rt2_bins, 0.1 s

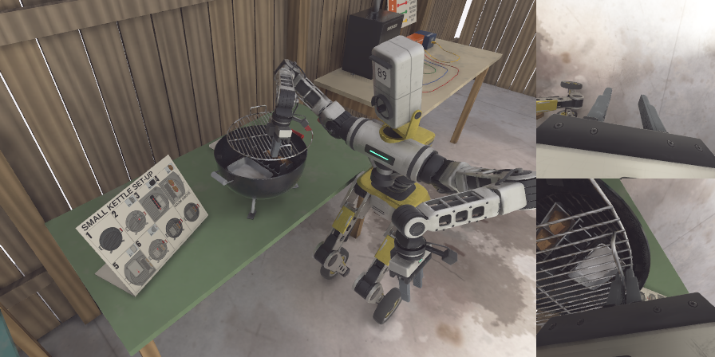R 349 -284 1042, 21 -4 -98, 41 91 5, 5. L 461 344 1008, 0 31 -95, 100 0 0, 47. Base. Camera 1048 456 1773, -51 -57 -64, -74 67 0

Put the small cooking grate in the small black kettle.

0 127 132 126 129 128 141 255 128 128 128 128 128 128 145 128 128 128
